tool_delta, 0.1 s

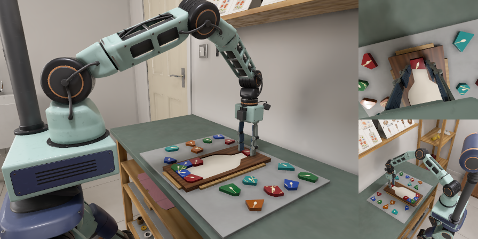R 268 371 850, 1 100 -1, 54 -1 -84, 50. Base. Camera 419, -1 27 96, 100 3 0

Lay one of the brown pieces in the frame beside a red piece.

R500500493500500500508 B500500500
